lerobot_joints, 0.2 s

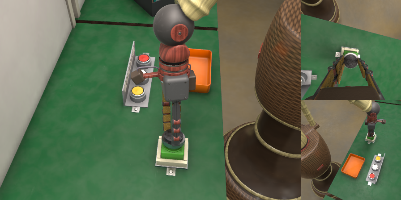R joints -52 -2 81 55 19 42 -173, 332 488 95, -13 20 -97, -50 83 24, 47. Torso joints 250. Camera 189 922 738, 28 -59 -76, -91 -42 -1
{"j1.pos": -52.0, "j2.pos": -2.3, "j3.pos": 81.3, "j4.pos": 55.3, "j5.pos": 19.4, "j6.pos": 42.3, "j7.pos": -173.0, "grip.pos": 35, "t1.pos": 250.3}

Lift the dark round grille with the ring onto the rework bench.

{"j1.pos": -52.1, "j2.pos": -3.1, "j3.pos": 80.8, "j4.pos": 55.9, "j5.pos": 18.4, "j6.pos": 43.0, "j7.pos": -172.1, "grip.pos": 28, "t1.pos": 250.3}
